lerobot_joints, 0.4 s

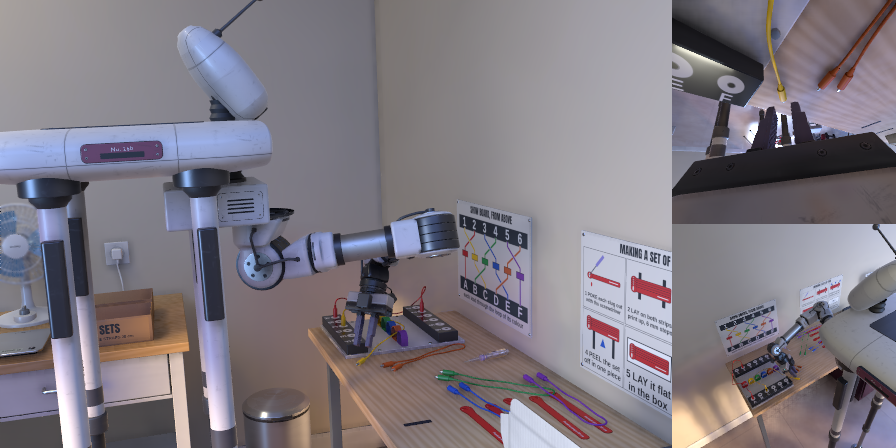R joints 25 99 -105 125 -69 92 47, 489 143 54, -33 -36 -87, 74 -67 0, 21. Torso joints 611. Base. Camera 43 -1409 608, 24 96 -16, 97 -25 -5
{"j1.pos": 25.1, "j2.pos": 99.0, "j3.pos": -105.3, "j4.pos": 124.5, "j5.pos": -68.8, "j6.pos": 91.8, "j7.pos": 47.3, "grip.pos": 19, "t1.pos": 610.7, "forward.pos": 0.0, "left.pos": 0.0, "turn_left.pos": 0.0}

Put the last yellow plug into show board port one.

{"j1.pos": 26.0, "j2.pos": 96.8, "j3.pos": -108.8, "j4.pos": 124.8, "j5.pos": -72.3, "j6.pos": 88.7, "j7.pos": 49.1, "grip.pos": 19, "t1.pos": 610.7, "forward.pos": 0.1, "left.pos": 0.0, "turn_left.pos": 0.0}
